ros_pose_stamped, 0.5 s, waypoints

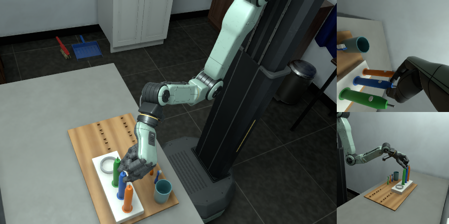R 614 247 1032, 72 3 -70, 0 100 4, 7, tips 21 38 148, 22 74 150, 8 54 76, -14 52 67. Camera 814 651 1836, -41 -53 -74, -87 47 15
pose: {position: {x: 0.6139, y: 0.2472, z: 1.0320}, orientation: {x: 0.006, y: 0.921, z: 0.018, w: 0.388}}
gripper: {position: 0.0068}
thumb: {thumb_x: 0.0208, thumb_y: 0.0381, thumb_z: 0.1482}
index: {index_x: 0.0216, index_y: 0.0741, index_z: 0.1505}
middle: {middle_x: 0.0085, middle_y: 0.0539, middle_z: 0.0758}
ring: {ring_x: -0.0136, ring_y: 0.0522, ring_z: 0.0674}

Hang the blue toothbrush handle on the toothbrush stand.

pose: {position: {x: 0.6139, y: 0.2472, z: 1.0309}, orientation: {x: 0.006, y: 0.922, z: 0.018, w: 0.388}}
gripper: {position: 0.0108}
thumb: {thumb_x: 0.0196, thumb_y: 0.0354, thumb_z: 0.1493}
index: {index_x: 0.0206, index_y: 0.0757, index_z: 0.1504}
middle: {middle_x: 0.0075, middle_y: 0.0529, middle_z: 0.0888}
ring: {ring_x: -0.0136, ring_y: 0.0482, ring_z: 0.0794}
